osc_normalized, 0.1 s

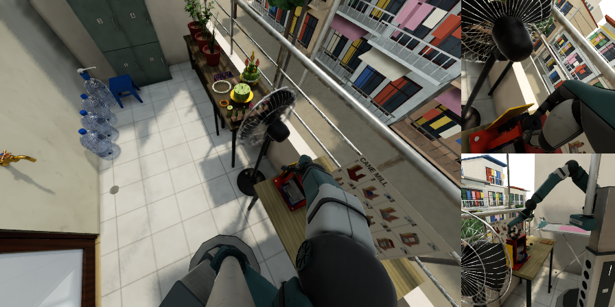R -9 651 205, -1 0 -100, -7 100 0, 13, tips 15 27 124, 15 65 125, 7 45 63. Base. Head 125 61. Camera -98 227 895, -28 40 -87, 82 57 0

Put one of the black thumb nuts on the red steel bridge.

[0.000, 0.000, 0.000, 0.000, 0.000, 0.000, 0.65, 0.003, -0.015, 0.000, 0.000, 0.015, -0.002, 0.000, 0.000, 0.000, 0.000, 0.000, 0.000, 0.000, 0.000]
